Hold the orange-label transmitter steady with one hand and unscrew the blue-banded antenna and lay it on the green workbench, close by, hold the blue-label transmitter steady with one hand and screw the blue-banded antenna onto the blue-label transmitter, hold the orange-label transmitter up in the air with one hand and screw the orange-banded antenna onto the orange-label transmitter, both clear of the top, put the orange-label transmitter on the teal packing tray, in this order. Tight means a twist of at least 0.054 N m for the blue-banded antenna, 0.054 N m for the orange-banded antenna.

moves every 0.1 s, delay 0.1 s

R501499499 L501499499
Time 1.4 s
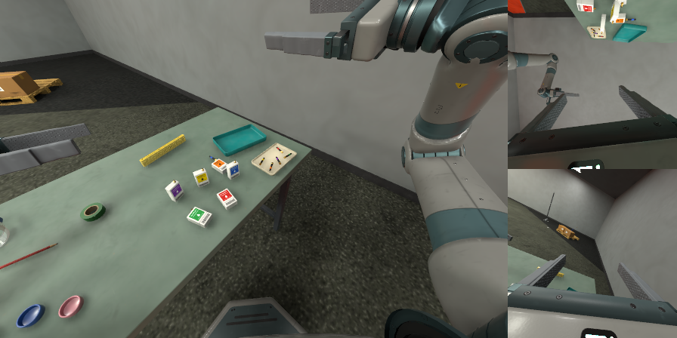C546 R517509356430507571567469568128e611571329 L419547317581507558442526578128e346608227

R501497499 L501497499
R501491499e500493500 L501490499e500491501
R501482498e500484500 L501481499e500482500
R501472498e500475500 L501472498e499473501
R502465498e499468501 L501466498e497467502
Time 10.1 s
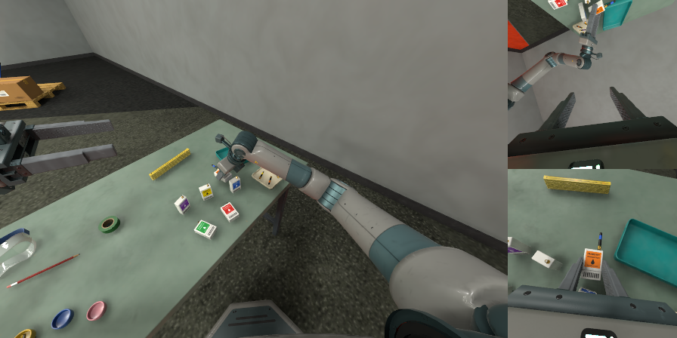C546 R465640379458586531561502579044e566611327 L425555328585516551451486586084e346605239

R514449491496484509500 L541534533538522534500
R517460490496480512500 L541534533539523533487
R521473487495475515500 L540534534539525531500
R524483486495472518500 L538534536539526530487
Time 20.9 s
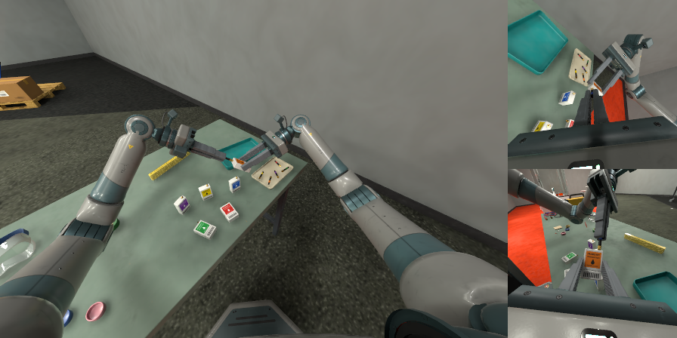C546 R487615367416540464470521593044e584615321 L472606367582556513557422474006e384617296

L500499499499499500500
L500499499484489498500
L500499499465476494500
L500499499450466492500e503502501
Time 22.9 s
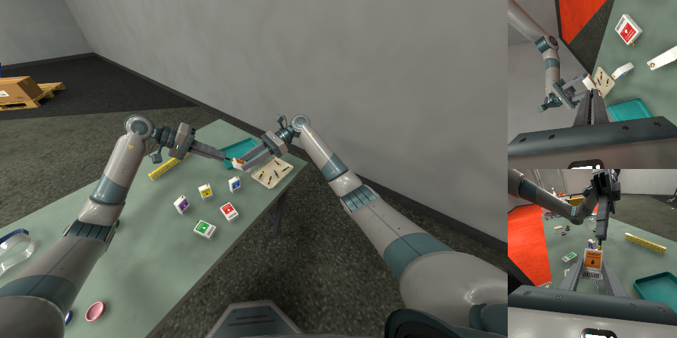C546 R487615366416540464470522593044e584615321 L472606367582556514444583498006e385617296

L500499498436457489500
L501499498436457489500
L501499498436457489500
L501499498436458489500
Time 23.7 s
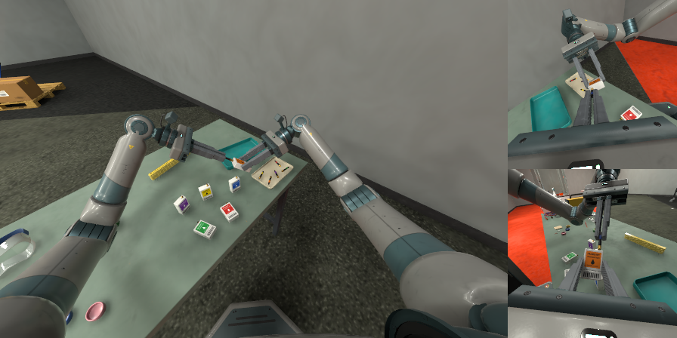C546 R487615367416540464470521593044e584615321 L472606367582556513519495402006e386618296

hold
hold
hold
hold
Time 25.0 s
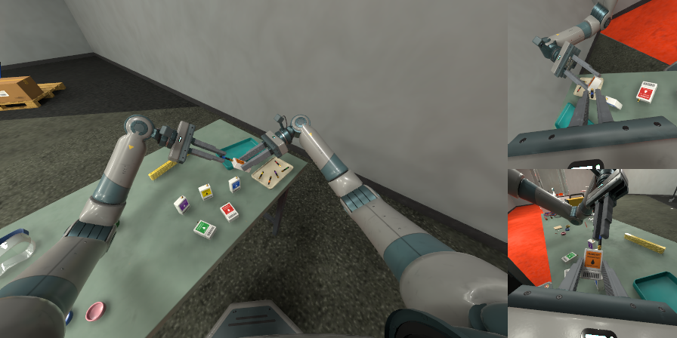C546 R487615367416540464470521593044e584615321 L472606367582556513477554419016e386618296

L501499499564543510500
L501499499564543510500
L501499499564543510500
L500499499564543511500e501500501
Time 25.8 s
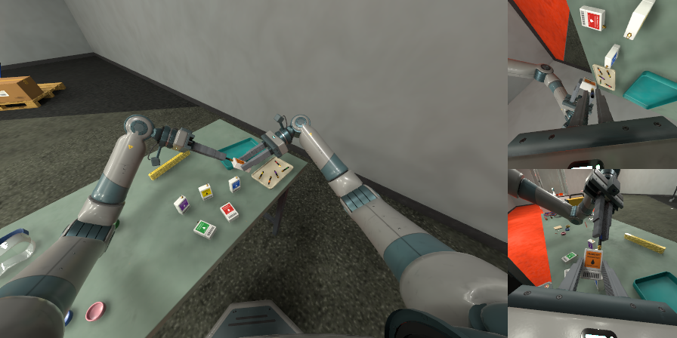C546 R487615367416540464470521593044e584615321 L472606367582556513452555568016e385617296

L500499498564543510500
L500499498564543511500
L501499499564543511500
L500499499564543511500e502499503
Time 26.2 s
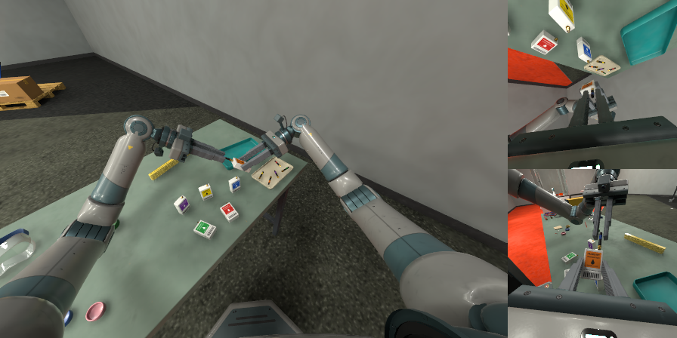C546 R487615367416540464470521593044e584615321 L472606367582555514491489599016e385617296

L500498499564543511500
L500498499564543511500
L500499499564543511500
L500499499564543511500
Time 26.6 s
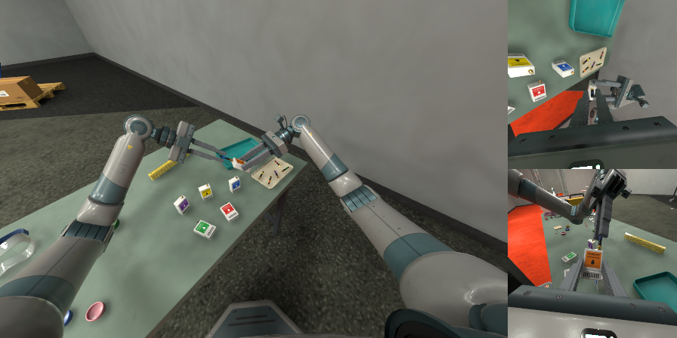C546 R487615367416540464470521593044e584615321 L472606367582555513537430562016e385617296

L500499499562542511500e502500502
L500499499548532509500
L501499499529520505484
hold
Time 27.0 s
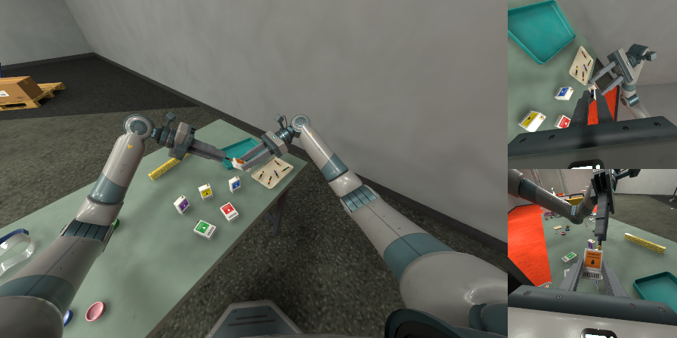C546 R487615367416540464470521593044e584615321 L472606367582555513557419487016e384617296

hold
hold
L500499498499499500500
L500499498484489498500
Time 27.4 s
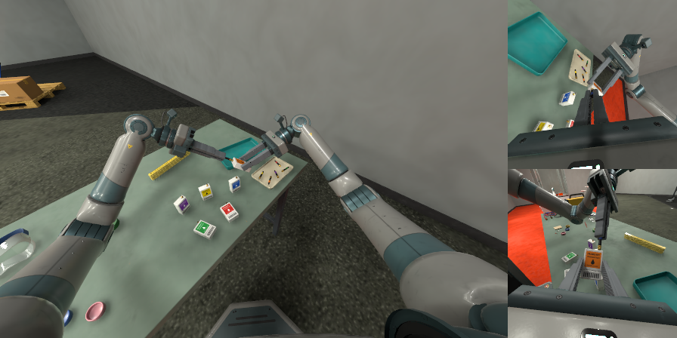C546 R487615367416540464471522593044e584615321 L472606367582555513557422473006e385617296

L500499499465476494500
L501499499450466491500
L501499499442461490500e503501501
L501499499438459490500
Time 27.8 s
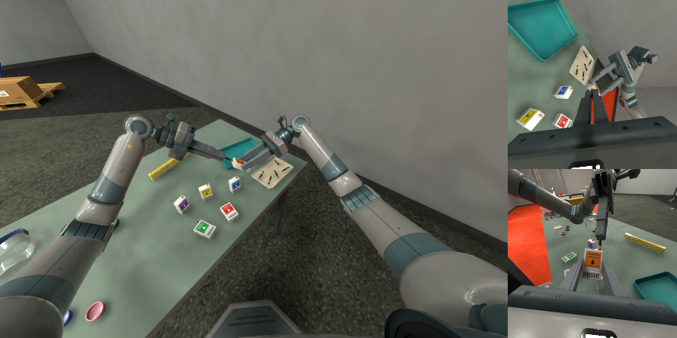C546 R487615367416540464470522593044e584615321 L472606367582556513555417508006e384617296

L501499499437458489500
L501499499436457489500
L500499498436457489500e503502501
L500499498436457489500
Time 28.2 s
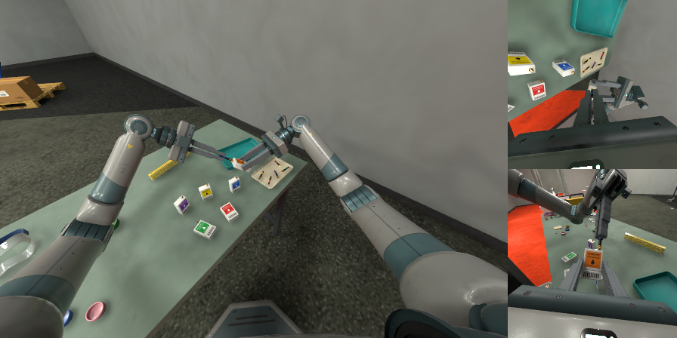C546 R487615367416540464471522593044e584615321 L472606367582555513526443578006e384617296

L500499498436457489500
L501499499436457489500
L501499499436457489500e504501501
L501499499436457489500
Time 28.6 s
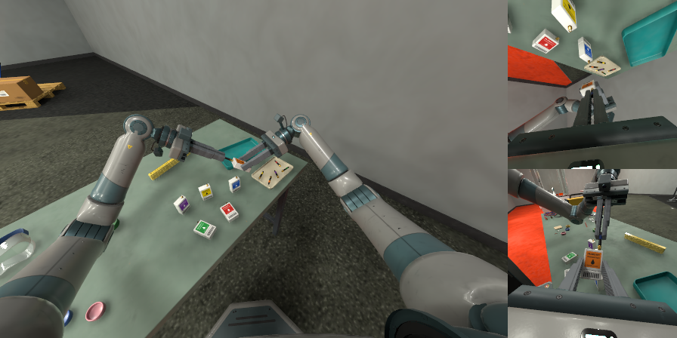C546 R487615367416541464470522593044e584615321 L472606367582555513478509597006e385617296

L501499499436457489500
L501499499437457489500
L501499498437457489500e503501502
L501499498437457489500
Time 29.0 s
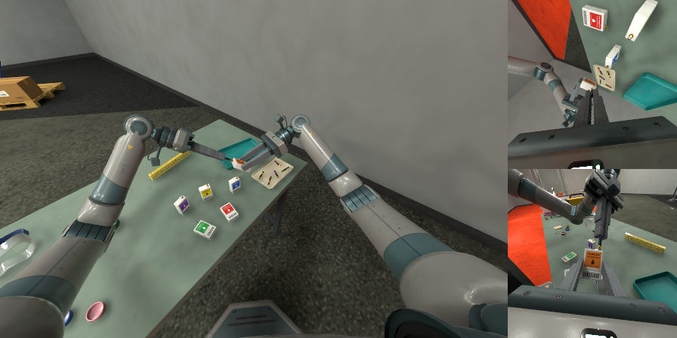C546 R487615367416541464470522593044e584615321 L472606367582555514446569549006e385617296

L501499498436457489500
L501499499436457489500
L501499499436457489500e504501502
L501499499436457489500
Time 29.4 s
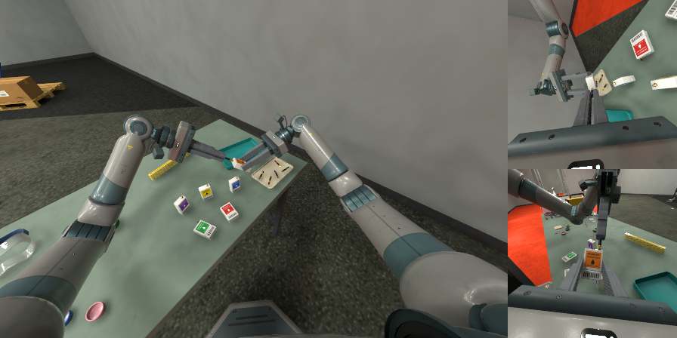C546 R487615367416541464470521593044e584615321 L472606367582556514451581467006e385617296

L501499499436457489500
L501499499436457489500
L501499498436457489500e504502502
L501499498437457489500
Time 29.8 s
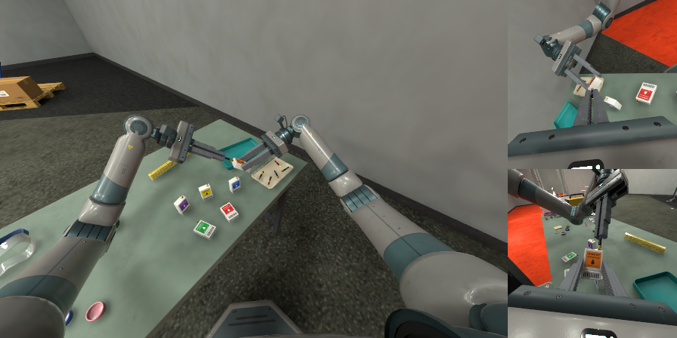C546 R487615367416540464470521593044e584615321 L472606367582556514490537408006e386618296

L501499498449466491500
L501499499468478494510
L500499499484490497500
L500499499
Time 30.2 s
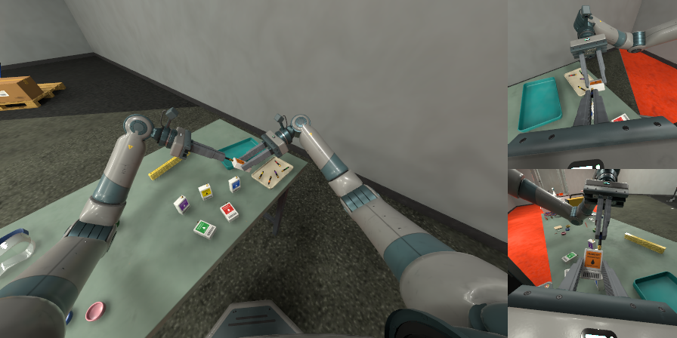C546 R487615367416540464470521593044e584615321 L472606367582556514529480407016e386618296

hold
hold
hold
L501499499520513503500
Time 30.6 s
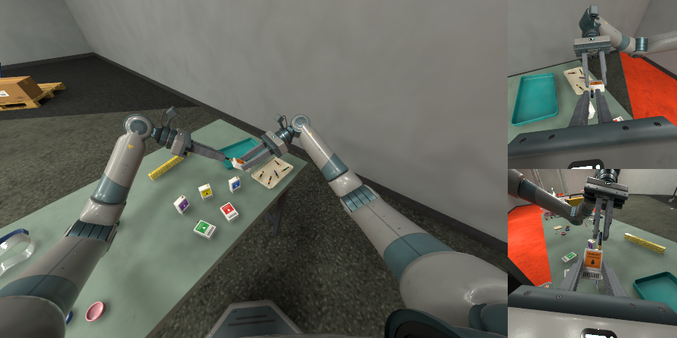C546 R487615367416540464470521593044e584615321 L472606367582556513532474409016e386618296

L501499499539526506500
L500499499555537509500e502500501
L500499499561541510500
L500499499563542511500
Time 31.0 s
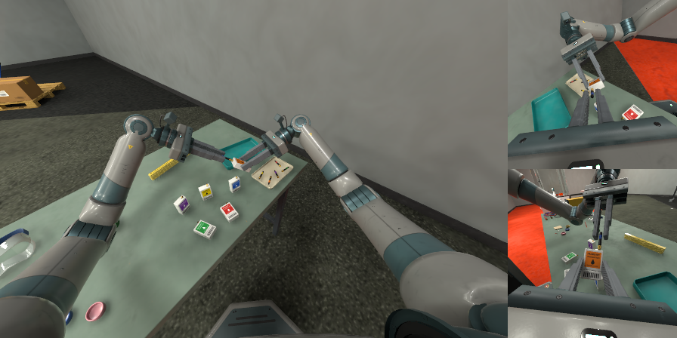C546 R487615367416540464470521593044e584615321 L472606367582555513506515401016e386618296

L500499499563542511500
L500499499564543511500
L501499498564543511500e501500501
L501499499564543510500
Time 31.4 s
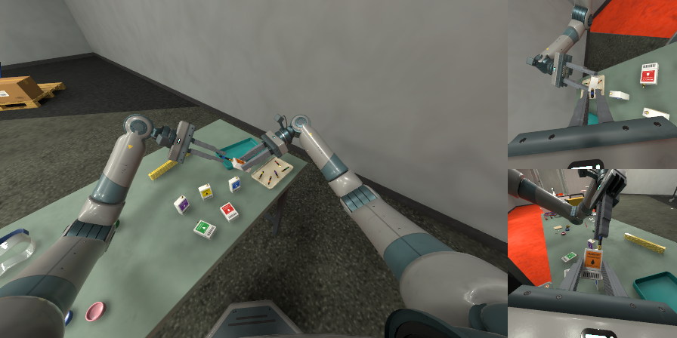C546 R487615367416540464470521593044e584615321 L472606367582556513461571441016e385617296

L501499499564543510500
L501499499564543510500
L500499499564543511500e502499502
L500499499564543511500
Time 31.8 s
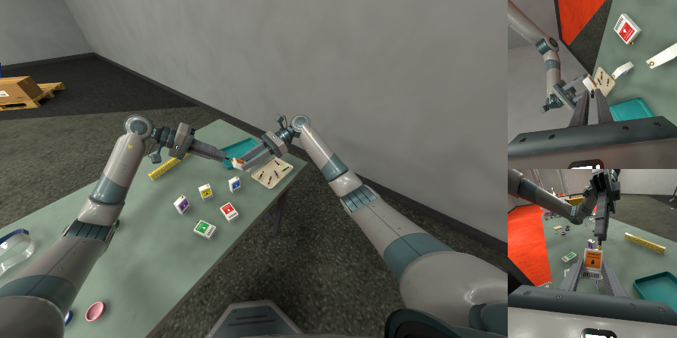C546 R487615367416540464470521593044e584615321 L472606367582555513443579522016e385617296

L500499499564543511500
L501499498564543511500
L501499498564543511500
L501499499563544510500e502500502
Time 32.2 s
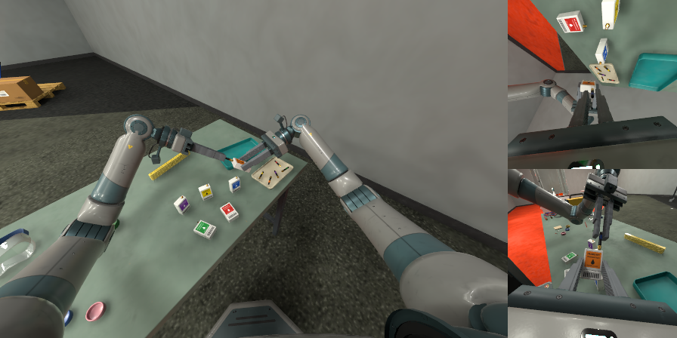C546 R487615367416540464470521593044e584615321 L472606367582556513464532587016e385617296

L500499499563544510500
L500498499563544511500
L500498499564543511500
L500499499564543511500e502500501
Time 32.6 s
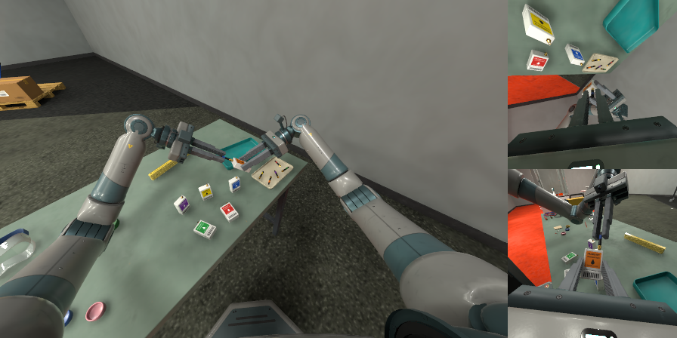C546 R487615367416540464470521593044e584615321 L472606367582556512510464593016e385617296

L500499499564543510500
L501499499564543510500
L501499499564543510500
L500499499562543511500
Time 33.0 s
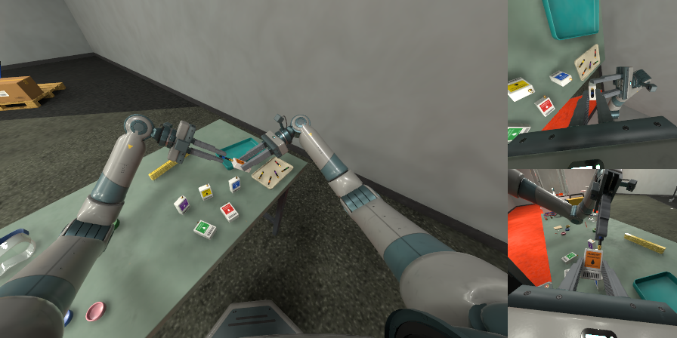C546 R487615367416540464470521593044e584615321 L472606367582556513549420534016e385617296

L500499499548533508500
L500499499529520505484
hold
hold
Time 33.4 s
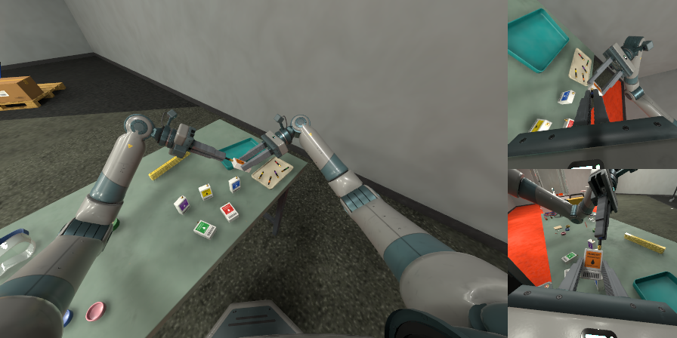C546 R487615367416540464470521593044e584615321 L472606367582556513557422476006e384616296

hold
L501499498499499500500e504502502
L501499498485489498500e504502502
L501499499465476495500
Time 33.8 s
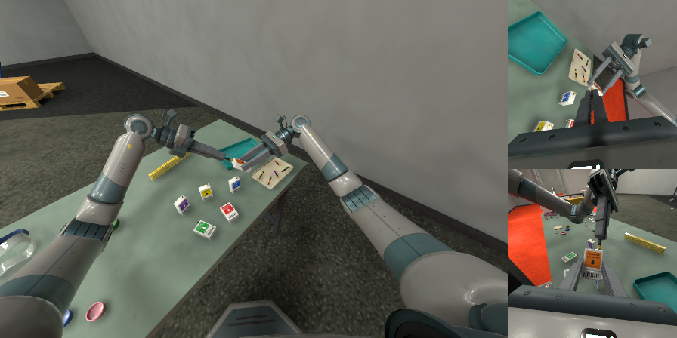C546 R487615367416540464470521593044e584615321 L472606367582556513557422474006e384616296

L500499499450466492500
R500499499 L500499499441460490500
L500499499438458490500e503501501
L501499499437457490500
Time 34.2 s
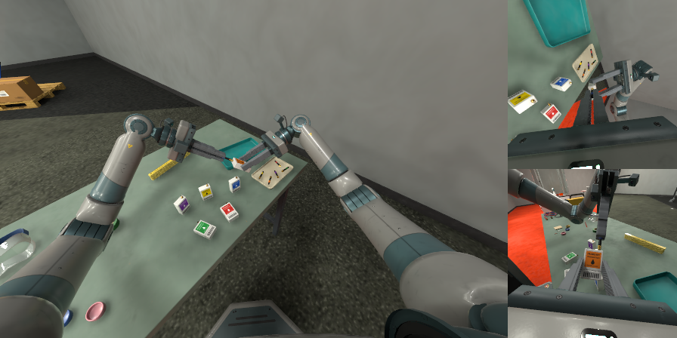C546 R487615367416540464470521593044e584615321 L472606367582556513548421537006e384616296

L501499499437457490500
L501499499437457490500
L501499498436457489500e503502501
L501499498436457489500
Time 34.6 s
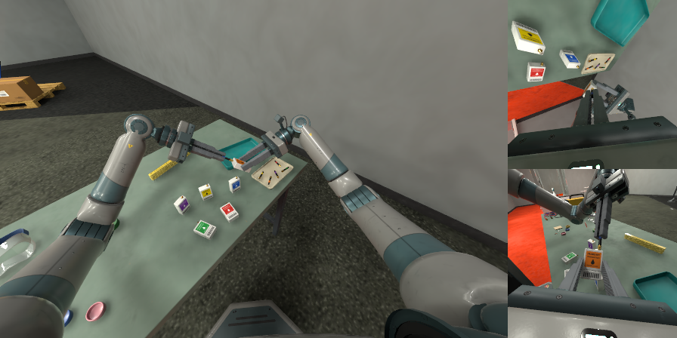C546 R487615367416540464470521593044e584615321 L472606367582556513509466594006e385617296

L501499498436457489500
L501499499436457490500
L501499498436457490500e503501502
L501499499436457490500
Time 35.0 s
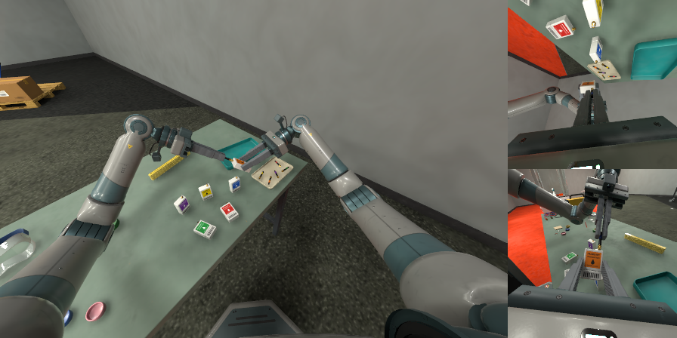C546 R487615367416540464470522593044e584615321 L472606367582556513463535586006e385617296

L501499498436457490500
L501499498436457489500
L501499498436457489500e504501501
L501499498436457489500
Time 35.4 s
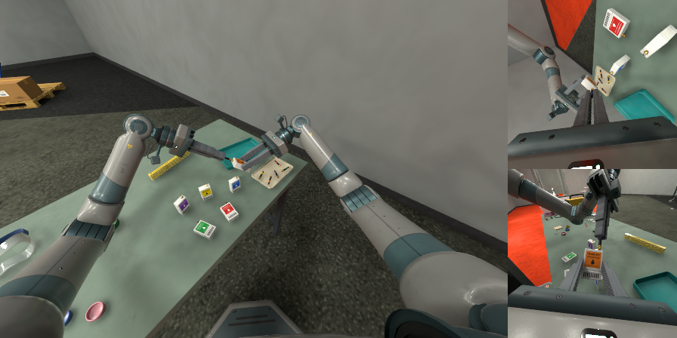C546 R487615366416540464470522593044e584615321 L472606367582556513443580519006e385617296

L501499499436458489500
L501499499436458490500
L501499499436458490500e504501502
L501499498437457490500
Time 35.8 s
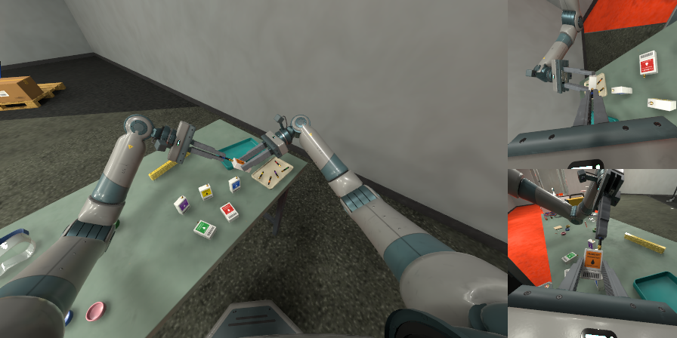C546 R487615367416540464470522593044e584615321 L472606367582556513462570439006e385617296

L501499498437457489500
L501499498436457489500
L500499499436457489500e504501502
L501499499448465491500
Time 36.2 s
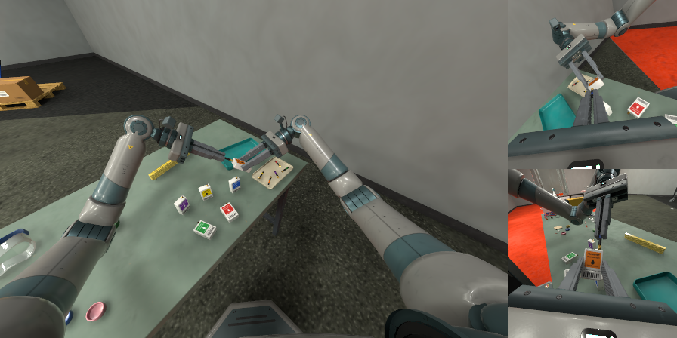C546 R487615367416540464470521593044e584615321 L472606367582556513508512401006e386618296

L501499499467478495510
hold
hold
hold
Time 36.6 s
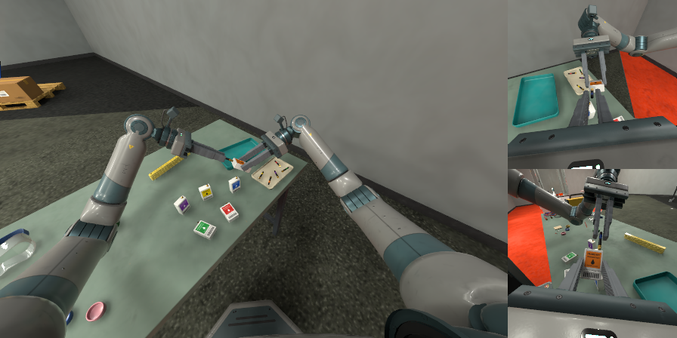C546 R487615367416540464470521593044e584615321 L472606367582556513532475408016e386618296

hold
hold
L500499499520513503500
L500499499539527506500
L500499498554537509500
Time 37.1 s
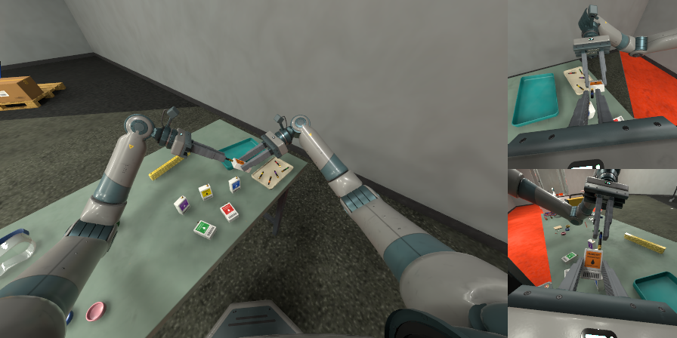C546 R487615367416540464470521593044e584615321 L472606367582556513529479407016e386618296

L500499499560541510500e501500501
L500499499563542510500
L501499499564543510500
L501499499564543510500
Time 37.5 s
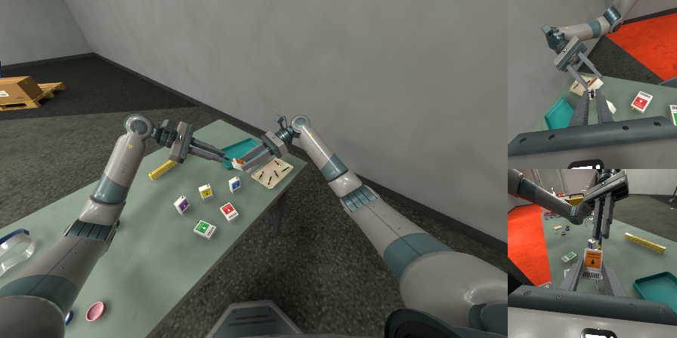C546 R487615367416540464470521593044e584615321 L472606367582556513488539409016e386618296

L500499498564543510500
L500499499564543511500e501500502
L500499499564543511500
L501499499564543511500
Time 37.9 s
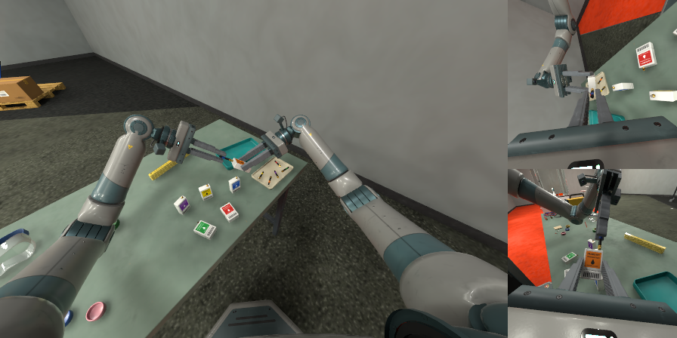C546 R487615367416540464470521593044e584615321 L472606367582556513450581470016e385617296

L501499499563544511500
L500499499563544510500e502499502
L500499499564544510500
L500499499564543510500
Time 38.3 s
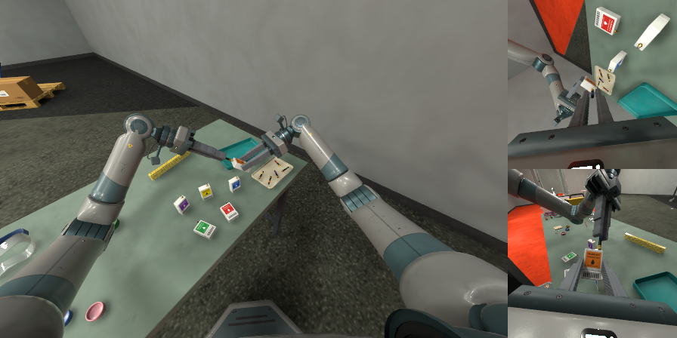C546 R487615367416540464470521593044e584615321 L472606367582556513446567551016e385617297

L500499499564543510500
L500499499564543511500e501500501
L500498499564543511500
L500498499564543511500
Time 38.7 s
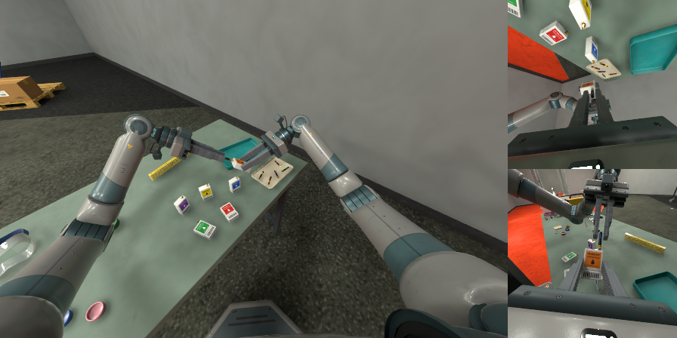C546 R487615367416540464470521593044e584615321 L472606367582556513480507598016e385617296

L500499499563543511500
L500499499563544511500e502500501
L500499499563544511500
L501499499564544511500
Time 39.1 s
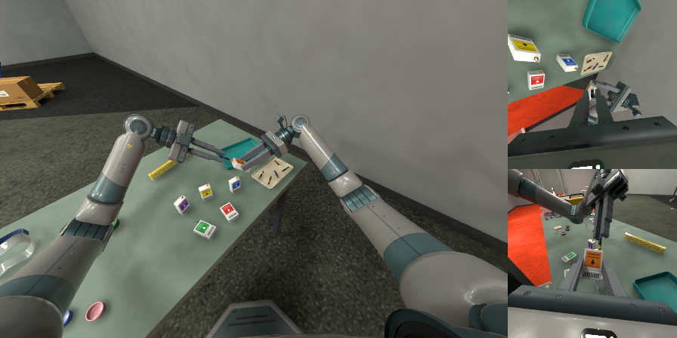C546 R487615367416540464470521593044e584615321 L472606367582556513527442577016e384616296

L501499499564543510500
L501499498563542510500
L500499498548533508500
L500499498529520505484
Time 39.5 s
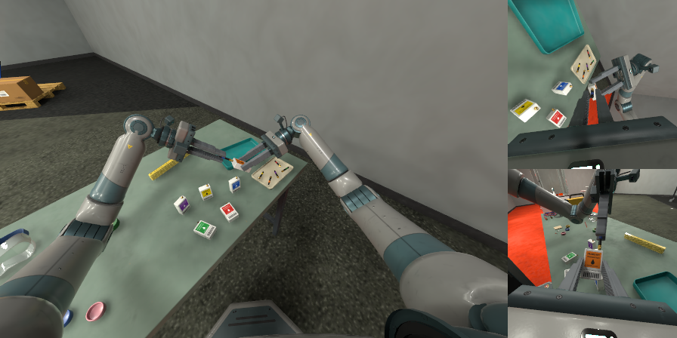C546 R487615367416540464470521593044e584615321 L472606367582556514556417503016e384617296

L500499499
hold
hold
L500499499499499500500
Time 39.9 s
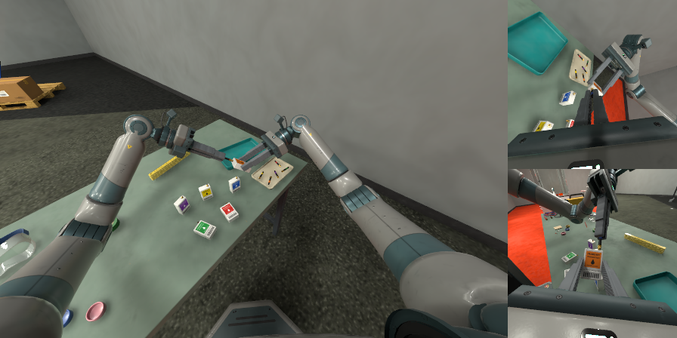C546 R487615367416540464470521593044e584615321 L472606367582556513557422473006e384616296

L500499499484489498500e504502502
L500499499465476495500
L500499499450466492500
L501499499442460490500
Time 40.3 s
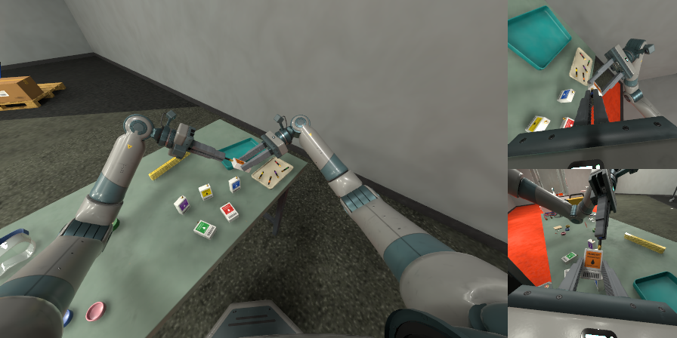C546 R487615367416540464470522593044e584615321 L472606367582556513557419490006e384617296

L500499499439458490500e503501502
L500499499437457490500
L500499499436457490500
L501499499436457489500
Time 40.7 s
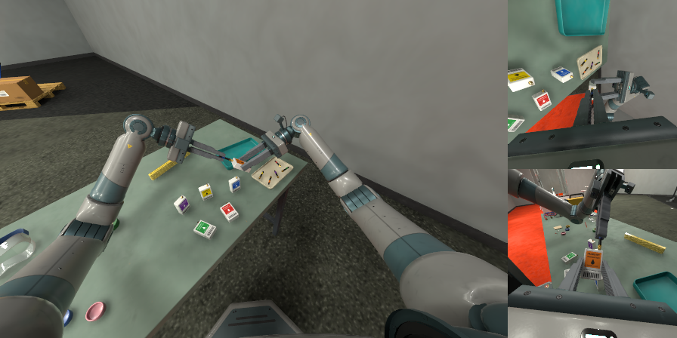C546 R487615367416540464470522593044e584615321 L472606367582556513536432564006e385617296

L501499499437456490500e503501501
L501499498437456490500
L500499498437457490500
L500499499436457489500
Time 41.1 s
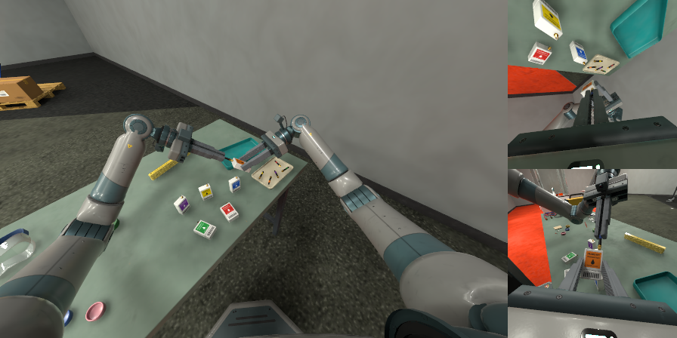C546 R487615367416540464470521593044e584615321 L472606367582556513490491599006e385617296

L500499499436457489500
L500499499436457489500e503501501
L501499498436457490500
L501499498436457490500
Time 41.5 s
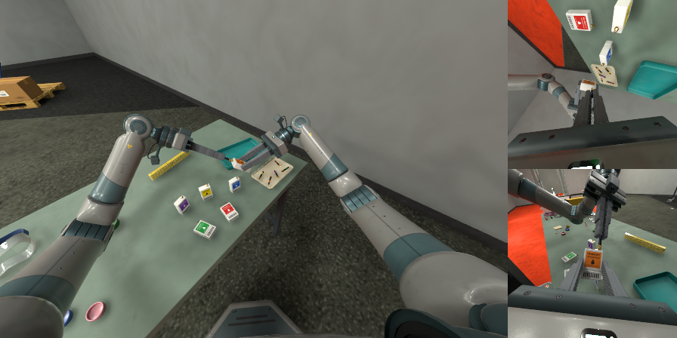C546 R487615367416540464470522593044e584615321 L472606367582556513451557566006e385617296

L501499498436457490500
L501499499436457489500e504502501
L501499499437457489500
L501499499437457489500
